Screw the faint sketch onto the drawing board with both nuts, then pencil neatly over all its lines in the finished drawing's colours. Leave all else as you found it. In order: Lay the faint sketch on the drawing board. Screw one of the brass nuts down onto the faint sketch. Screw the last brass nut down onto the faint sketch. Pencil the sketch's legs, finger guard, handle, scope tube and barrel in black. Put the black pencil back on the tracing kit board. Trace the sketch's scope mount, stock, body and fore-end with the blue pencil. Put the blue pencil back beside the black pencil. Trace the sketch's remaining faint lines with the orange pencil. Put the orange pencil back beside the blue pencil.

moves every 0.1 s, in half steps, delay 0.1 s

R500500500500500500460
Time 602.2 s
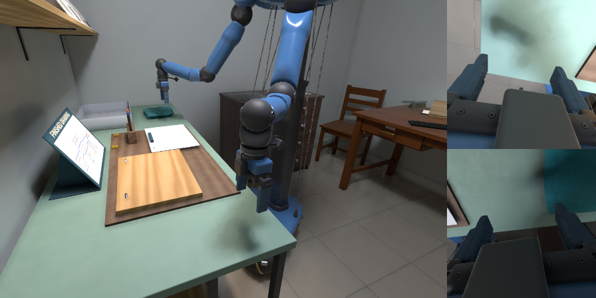C524 R404582632500600500457500590094e478535606 L520591374500600500457500590094e552535448

R501500497500496500460
R500500491500490500460
R501502475500482500460
R501506457500474500465
R501508439500468500500
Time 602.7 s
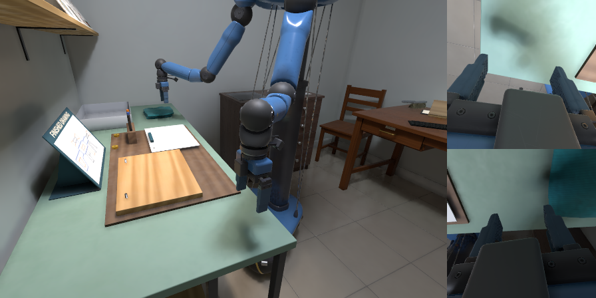C524 R404583627500600500446500584048e479536604 L520591374500600500457500590094e552535448

R500508426500466500500
R501510419500464500500
R501510414500464500500
R500510412498464501500
R500512412498464501500
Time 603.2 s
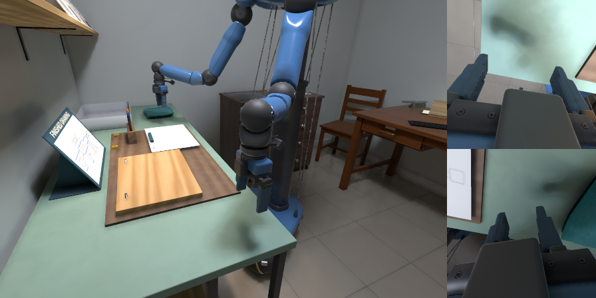C524 R404586605500600500421500561042e482539595 L520591374500600500457500590094e552535448

R502512411500464500500
R501512410500464500500
R500512408499466498500
R500510408499466498500
R501510410498464501500
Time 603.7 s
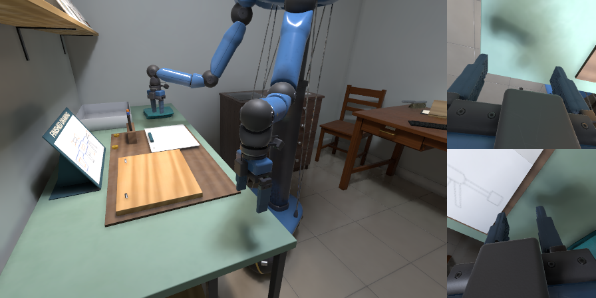C524 R404589580501600501405500531042e483539586 L520591374500600500457500590094e552535448

R501512410498464501500
R501512410500464500500
R499510411500464500500
R500510412498466501500
R502510416498466501500
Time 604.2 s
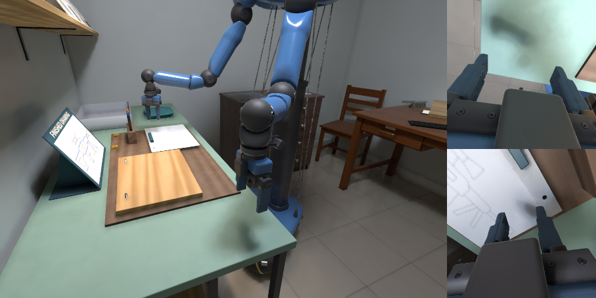C524 R404593555500600500400500498042e481537577 L520591374500600500457500590094e552535448

R500508421498464501500
R500508426500464500500
R500506437500470500500
R501506457500478500500
R501504475498484501500
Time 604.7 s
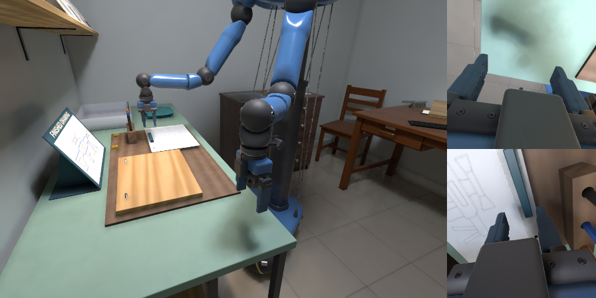C524 R404595537500600501405500469042e477533569 L520591374500600500457500590094e552535448

R502500486498488501500
R500498496500492500500
R500500500500496500500
R500500500
hold
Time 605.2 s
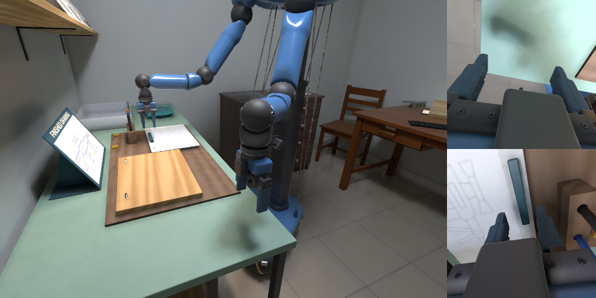C524 R404595535500600500407500462042e477532568 L520591374500600500457500590094e552535448

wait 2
R501500502
R502500508 B501500502
R505500513 B503501504
R505500518500502500500 B504501505
R506500521500504500500 B505502506
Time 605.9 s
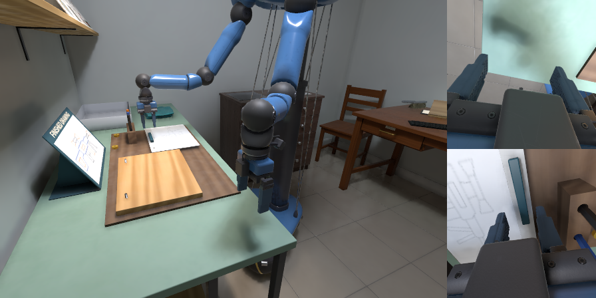C524 R404595535500600500408500462042e477534568 L521590373500600500456500590094e552535447

R509500527 B506502508
R509498531500504500500 B507502511
R510500538500506500500 B508502512
R510500542500506500500 B509503513
R513500547501506497500 B510503514
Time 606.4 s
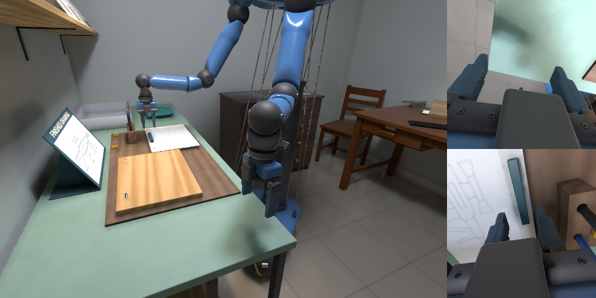C524 R404595535500600500407499462042e478537566 L525591369500600500453500588094e553535443

R515500551500506500500 B511504516
R516500554500506500500 B512504517
R517500556502506499500 B512504518
R517500561500508500500 B513504519
R519500564500508500500 B514504520
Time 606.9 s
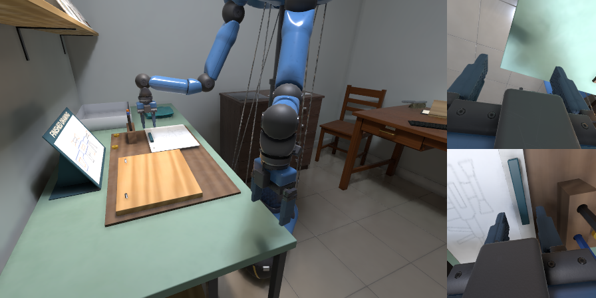C524 R404595535500600499407500462042e479542563 L533591361500600500446500584094e555535438

R520500566500508500500 B514505521
R519500569502508499500 B515505522
R521500572502508499500 B515505522
R520500571500510500500 B516505522
R521500572500510500500 B516505523
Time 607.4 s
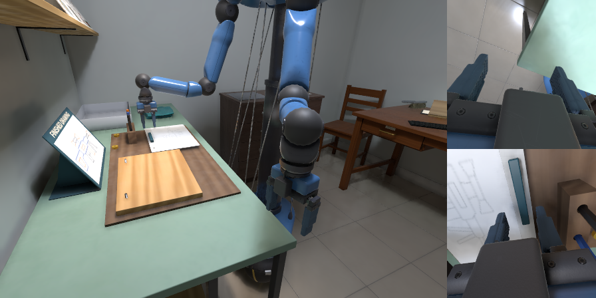C524 R404595535500600499407500462042e480546558 L541591353500600500440500580094e558535431

R522500574502508499500 B516505523
R522500574502508499500 B516505523
R522500574500510500500 B516505523
R521500572500510500500 B516505523
R520500571500508500500 B515505523
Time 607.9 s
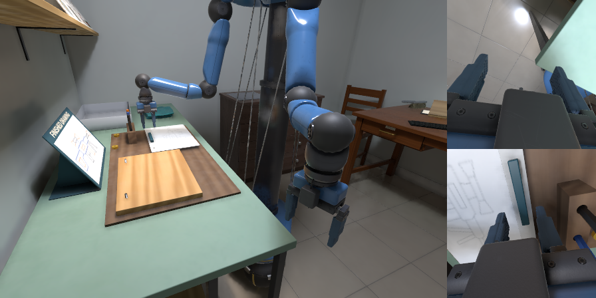C524 R404595535500600499408500462042e481548550 L552591345500600500433500574094e562535425

R520500571502508499500 B515505522
R520500571502508499500 B515505521
R520500566500508500500 B514505521
R518498562501508502500 B514505520
R517500561503508501500 B513504519
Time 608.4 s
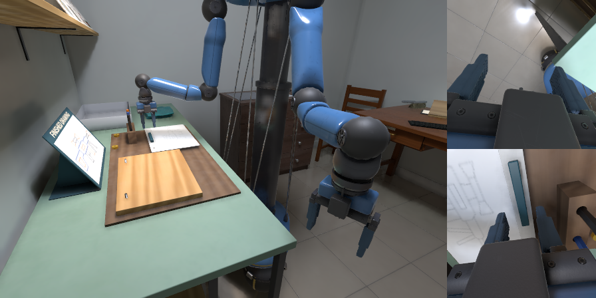C524 R404595534500600499408500461042e483549541 L563591339500600500427500569094e566535419

R516500557502508499500 B513504518
R514500554500506500500 B512504517
R513500552500506500500 B511503516
R512500546500506500500 B509503514
R512500541502506499500 B509503513
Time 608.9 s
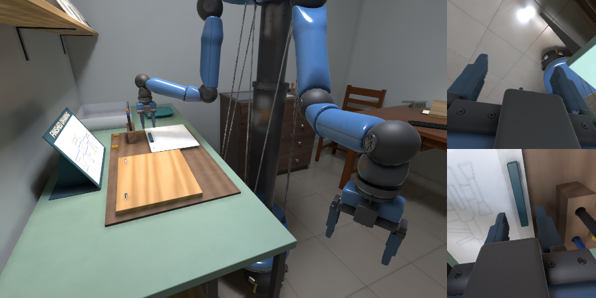C524 R404595534500600499408500461042e483549532 L572591335500600500423500564094e570535414

R512498537 L501498502 B508503511
R509498531500504500500 B507502510
R506500526 B506502509
R505500522500502500500 B505501507
R505500518 B503501505
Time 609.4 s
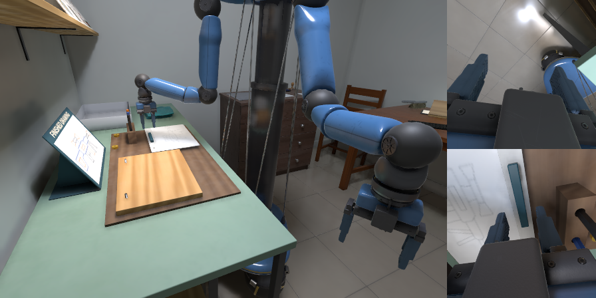C524 R404595533500600500408500461042e482549527 L577591332500600500421500561094e572535412

R504500512500502500500 B502501503
R501500506
hold
hold
R500502500
R502512499
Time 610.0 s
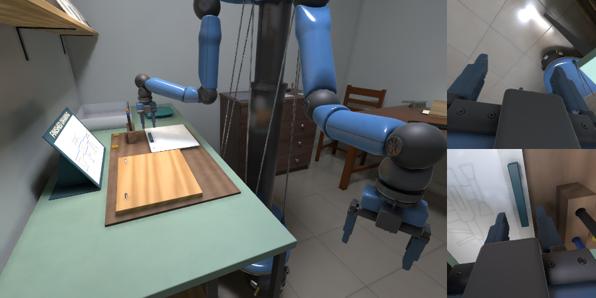C524 R404595534500600500408500461042e482549526 L578591332500600500421500561094e572535412

R503524496
R504540495
R504550495
R504546498
R502536499
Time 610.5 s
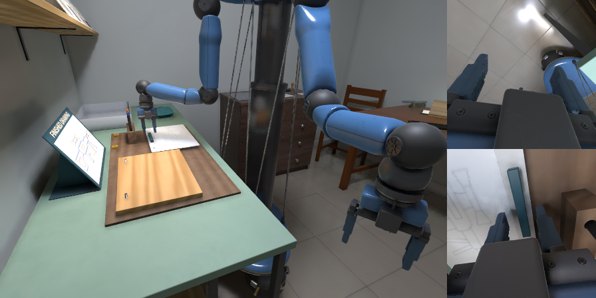C524 R405605533500600500408500461042e484549526 L578591332500600500421500561094e572535412

R500526500
R500516500
R500508500
R500502500
hold
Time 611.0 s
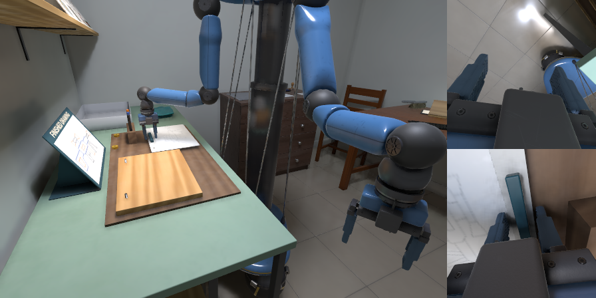C524 R405610533500600500408500461042e484549526 L578591332500600500421500561094e572535412

R500498500502502499460
R500500500502502499460
R500500500500500500460
hold
R500498500500500500469
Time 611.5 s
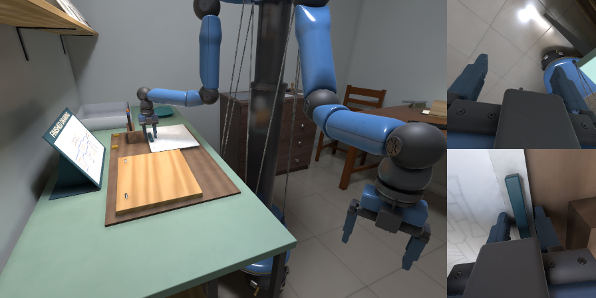C524 R405610533501600500408501462024e484549526 L578591332500600500421500561094e572535412

hold
hold
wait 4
R500486500
R500470496
R502462477500500500500
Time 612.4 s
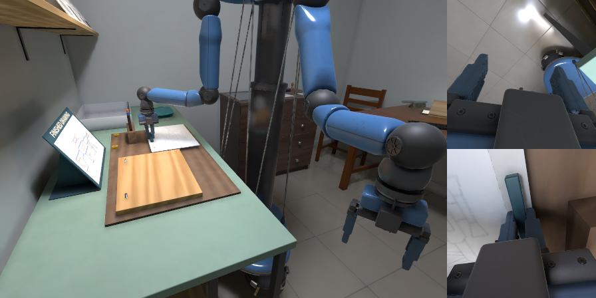C524 R405608533500600500407500462015e484549526 L577591332500600500421500561094e572535412

R506460454
R509462430
R508464411
R508470402
R509476399
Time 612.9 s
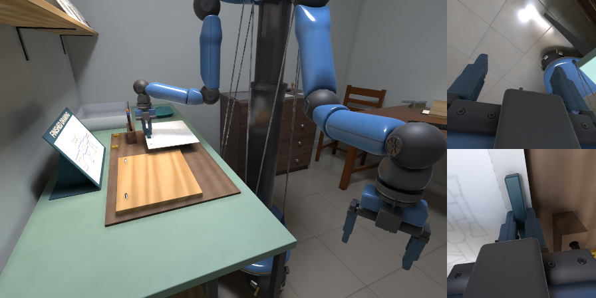C524 R406598515500600501407500462015e485549526 L578591332500600500421500561094e572535412

R509480399
R508482397499502498500
R508486397
R507488395
R507492395
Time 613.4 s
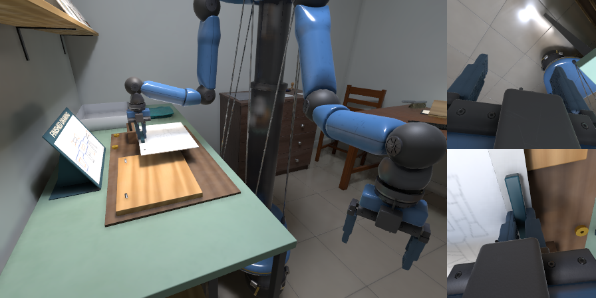C524 R408593487500600501407500463015e477549522 L578591332500600500421500561094e572535412

R506496396
R505498394
R505500394
R506504396
R506508396
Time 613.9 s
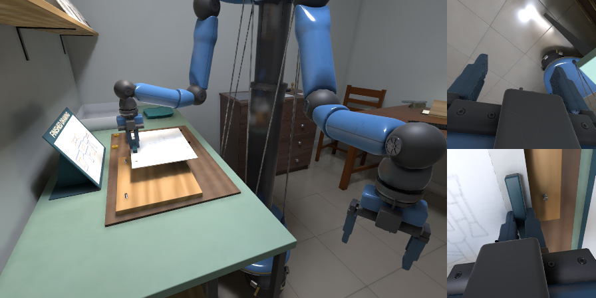C524 R410593459500600501407500463015e467546510 L577591332500600500421500561094e572535412

R505514399
R503518404
R503520422498502501500
R502520443
R501520466
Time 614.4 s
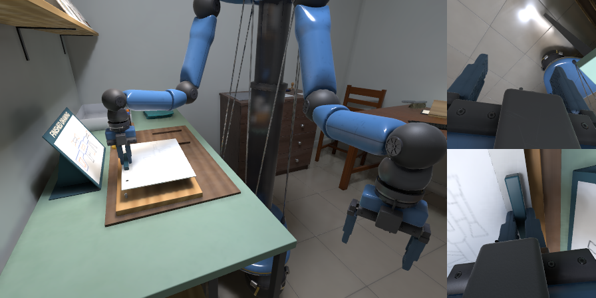C524 R411598434500600500407500464015e460541496 L577591332500600500421500561094e572535412

R499516485
R499512494
R500508500
R500504500
R501502502501500497500
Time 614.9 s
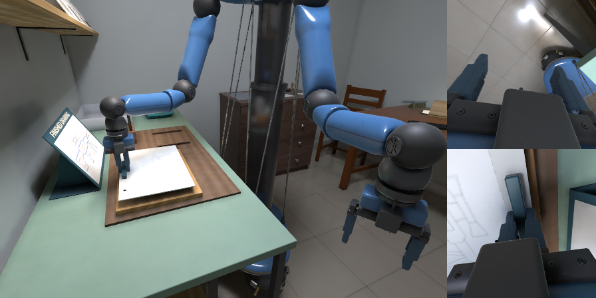C524 R411601430499600500407499464015e460540494 L577591332500600500421500561094e572535412

hold
hold
R502502499
R504504498
R503506501500498500500
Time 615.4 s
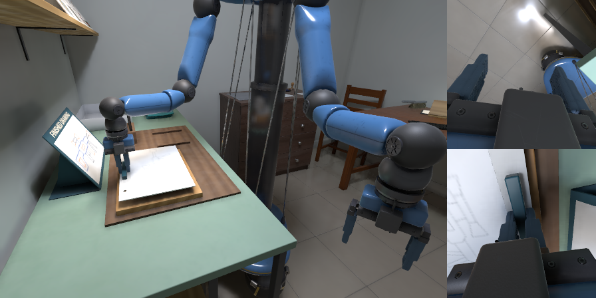C524 R411602430500600500407500464015e459540494 L578591332500600500421500561094e572535412

R501508502
R500510500
R500510500
R501512502
R501512502
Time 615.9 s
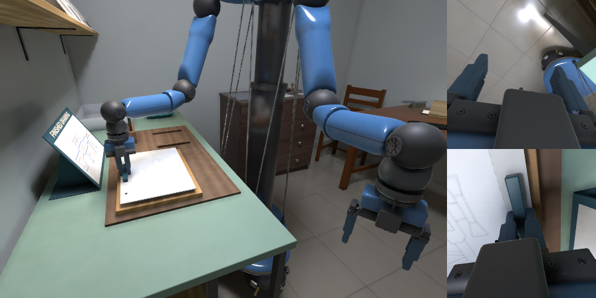C524 R411605430500600500407500463015e459540494 L578591332500600500421500561094e572535412

R500512500
R500508500
hold
hold
R500500500500500500527
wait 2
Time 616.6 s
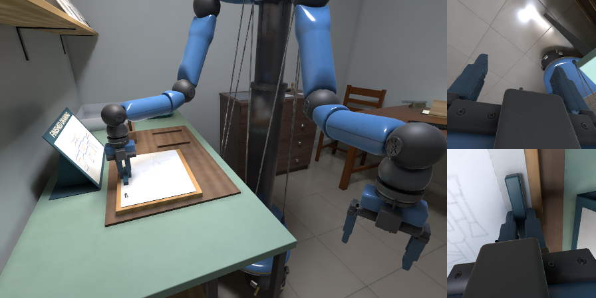C524 R411607430500600500407500463015e459540493 L578591332500600500421500561094e572535412

hold
hold
hold
hold
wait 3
R500482500
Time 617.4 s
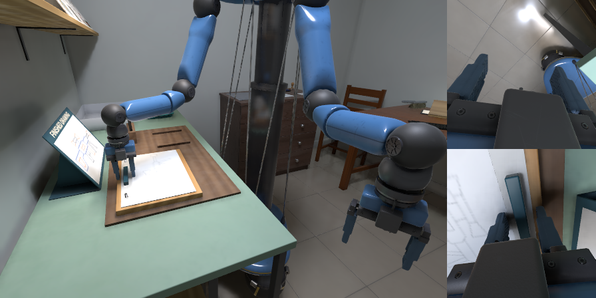C524 R411608430500600500407500463042e459540494 L578591332500600500421500561094e572535412

R501466502
R496464513500502500500
R488472529
R473480552500504500500
R460486576
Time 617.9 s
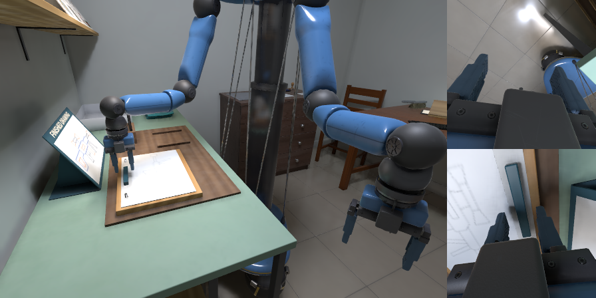C524 R409600435500600500407500464042e460542498 L578591332500600500421500561094e572535412

R454494591500504500500
R451498594500504500500
R451500597500504500500
R451500597501504502500
R452502596503504501500
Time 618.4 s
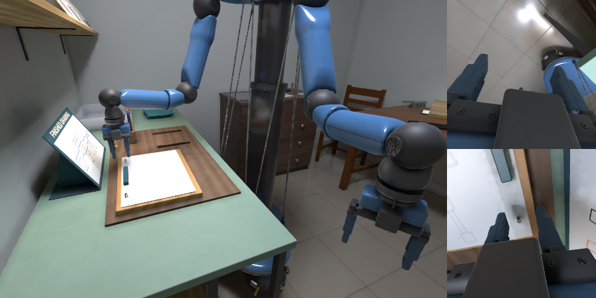C524 R396599460500600499405500468042e460545509 L578591332500600500421500561094e572535412

R452504596502504499500
R451504597500504500500
R451504597501504502500
R451504597501504502500
R450506595501504502500
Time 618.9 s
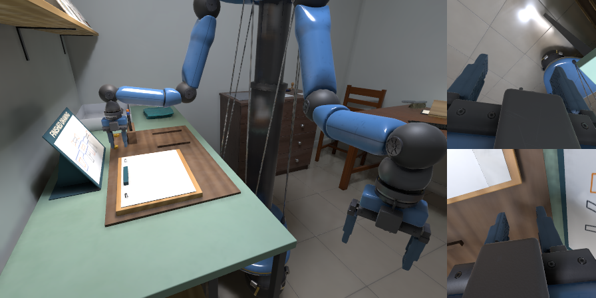C524 R383600486500600500404500472042e457545516 L578591332500600500421500561094e572535412

R450506595502504499500
R451506597502504499500
R451506597501504502500
R452506596501504502500
R451504597501504502500
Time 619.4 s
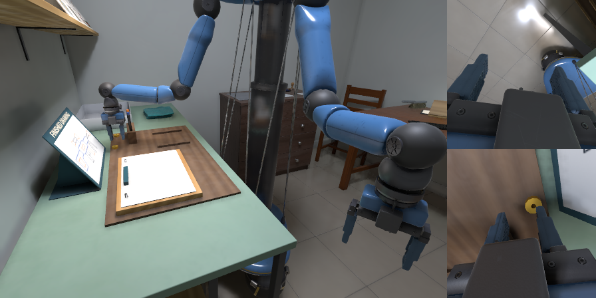C524 R370602513500600500403500475042e448542523 L577591332500600500421500561094e572535412

R450506595500504500500
R451508594502504499500
R452506592503504501500
R459504579501504502500
R469502563501504502500
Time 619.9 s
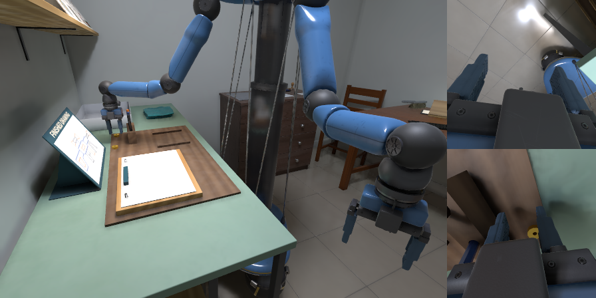C524 R357604539500600500402500479042e434535531 L577591332500600500421500561094e572535412

R481502541
R487500527500502500500
R492500515500502500500
R495500507
R497500504
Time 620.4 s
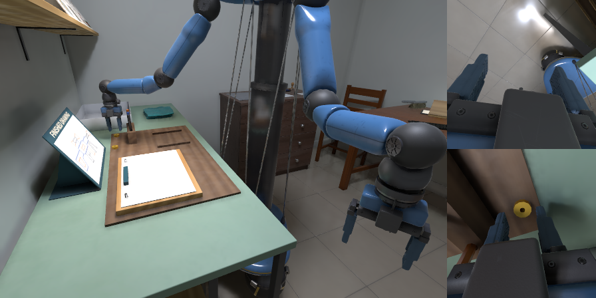C524 R352604548500600500402500481042e430531535 L578591332500600500421500561094e572535412

R499500503
hold
hold
R502508499500508500500
R501518497500512500500
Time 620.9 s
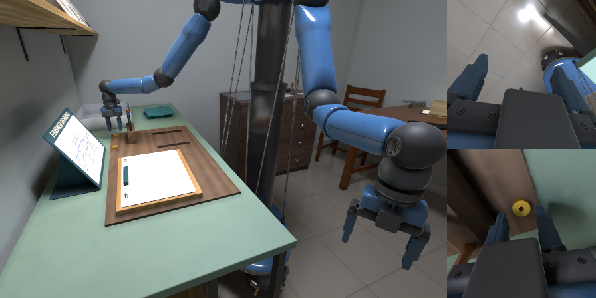C524 R352605548500600500401500484042e429531535 L578591332500600500421500561094e572535412

R499526498500512500500
R500532500500508500500
R500530500500504500500
R500522500
R500512500
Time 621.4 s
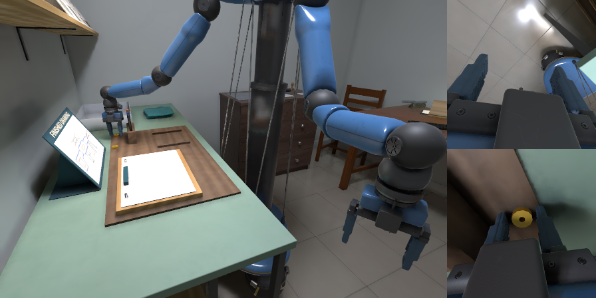C524 R352613548500600500401500490042e427529535 L577591332500600500421500561094e572535412

hold
hold
R500498500500500500460
R500498500500500500460
R500500500500500500460
hold
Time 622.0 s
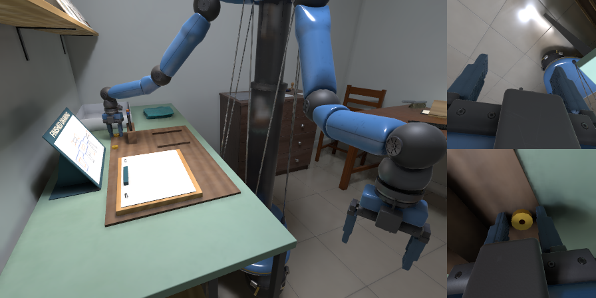C524 R352613548500600500401500490034e427529535 L578591332500600500421500561094e572535412

R500500500500500500470
hold
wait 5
R501486497
R504470491
R517462467
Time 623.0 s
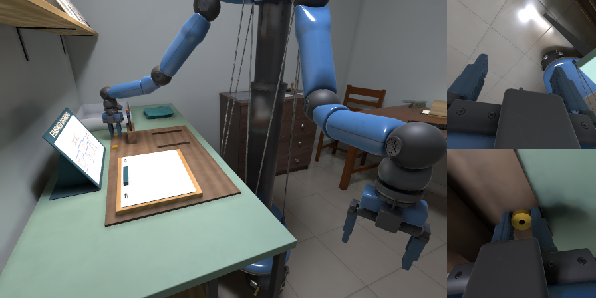C524 R352611547500600500401500490029e429530535 L577591332500600500421500561094e572535412

R529460443
R539462422500498500500
R545466412
R549474406
R549478406499498498500
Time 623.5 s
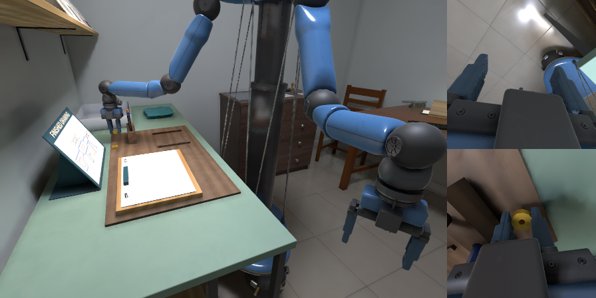C524 R361601529499600500401500489029e443540526 L578591332500600500421500561094e572535412

R549482406
R550484405
R550488405
R550490405500498500500
R550492405
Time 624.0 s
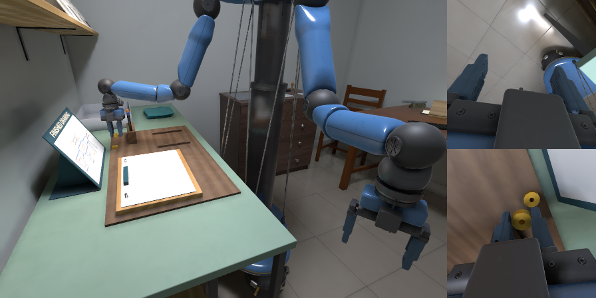C524 R375597503500600501401500488029e454544518 L577591332500600500421500561094e572535412

R553494406
R553494406497498499500
R554498408
R552500408
R550502409500498500500
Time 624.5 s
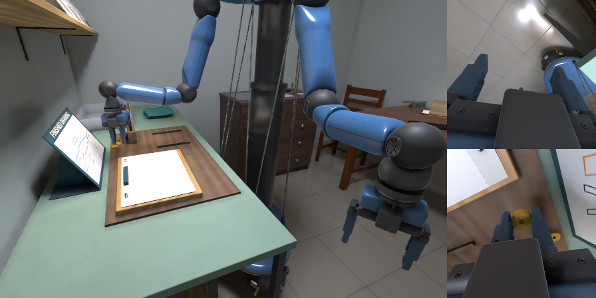C524 R391596474500600500401500486029e460545513 L578591332500600500421500561094e572535412

R542502425
R534504443
R523504461
R514502475
R508500485
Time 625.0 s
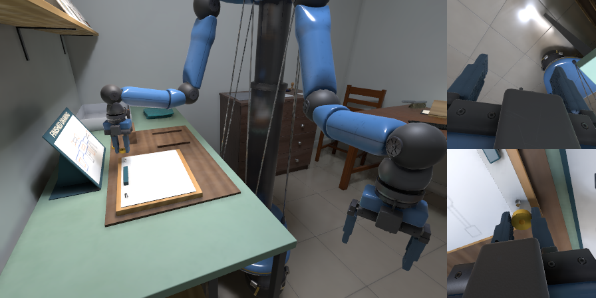C524 R399597460500600501401500486029e462545509 L578591332500600500421500561094e572535412

R506500490
hold
R500500500500498500500
hold
hold
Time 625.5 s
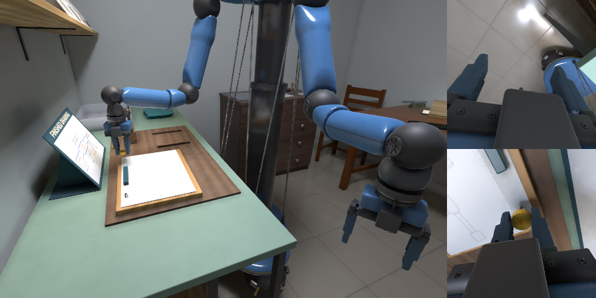C524 R400597458500600500401500485029e462545508 L578591332500600500421500561094e572535412

R499516507
R497530513
R499532512
R501524506
R501518502
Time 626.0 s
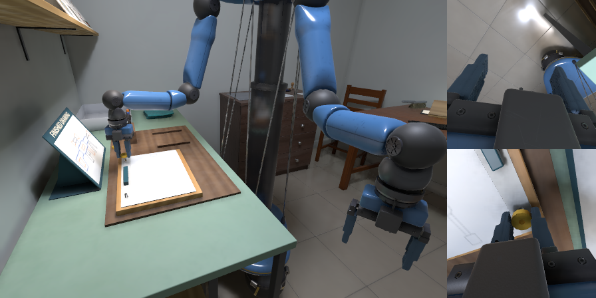C524 R399603460500600500401500485029e463545509 L578591332500600500421500561094e572535412

R500516500
R500512500
R500508500
hold
hold
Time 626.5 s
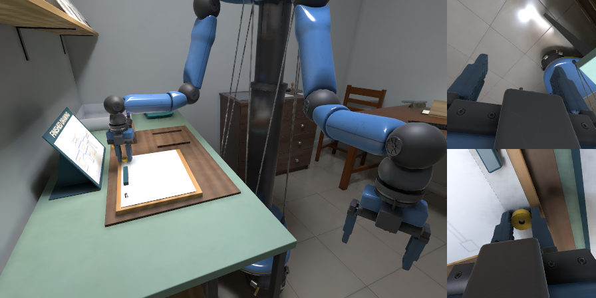C524 R399606460500600500401500485029e462545509 L578591332500600500421500561094e572535412

R500502500500518500500
R500502500498540501500
R500502500498568501500
R500502500500590500500
R500502500500602500500
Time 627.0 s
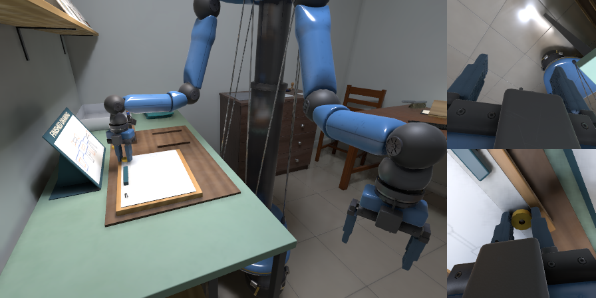C524 R399606460500600500403500522029e462545509 L578591332500600500421500561094e572535412

R500502500500604500500
R500502500500604500500
R500502500500604500500
R500502500500604500500
R500502500500604500500
